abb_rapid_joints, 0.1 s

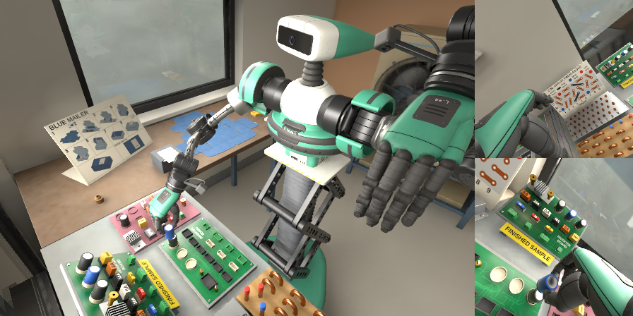R joints 45 34 -50 103 26 -80 48, 543 -117 112, 0 0 -100, 100 1 0, 15, tips 15 25 125, 15 65 126, 7 44 69, -10 41 61, -21 39 56. L joints 116 70 -61 92 85 -106 21, 439 388 539, 0 0 -100, -100 0 0, 96, tips 15 12 123, 21 -106 124, 4 -106 125, -13 -107 122, -28 -104 102. Torso joints 307. Base. Camera 775 449 783, -56 -60 -57, -73 69 0
T_ROB_R: MoveAbsJ [45.5,33.8,-49.7,102.7,25.6,-79.5,48.3], vmax, fine, tool0;
T_ROB_R: g_MoveTo 14.8;
T_ROB_R: Set_thumb [15.3,24.9,124.8];
T_ROB_R: Set_index [15.1,65.4,126.0];
T_ROB_R: Set_middle [6.7,43.9,69.1];
T_ROB_R: Set_ring [-9.7,40.7,61.0];
T_ROB_R: Set_little [-21.4,39.4,55.7];
T_ROB_L: MoveAbsJ [115.7,69.5,-60.5,92.0,85.2,-105.5,20.5], vmax, fine, tool0;
T_ROB_L: g_MoveTo 96.0;
T_ROB_L: Set_thumb [15.1,12.0,123.1];
T_ROB_L: Set_index [21.1,-105.7,124.2];
T_ROB_L: Set_middle [4.0,-106.2,125.3];
T_ROB_L: Set_ring [-12.5,-106.9,121.5];
T_ROB_L: Set_little [-28.1,-104.4,102.2];
Set_torso [306.8];
Set_base [0.0,0.0,0.0];

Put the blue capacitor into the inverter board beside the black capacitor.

T_ROB_R: MoveAbsJ [44.8,30.0,-54.1,101.1,20.6,-78.7,52.6], vmax, fine, tool0;
T_ROB_R: g_MoveTo 0.0;
T_ROB_R: Set_thumb [15.1,31.1,123.7];
T_ROB_R: Set_index [15.8,59.5,124.7];
T_ROB_R: Set_middle [6.6,43.8,69.8];
T_ROB_R: Set_ring [-9.7,40.4,61.6];
T_ROB_R: Set_little [-20.7,39.1,56.1];
T_ROB_L: MoveAbsJ [115.7,69.5,-60.5,92.0,85.2,-105.5,20.6], vmax, fine, tool0;
Set_base [-0.1,0.0,0.0];
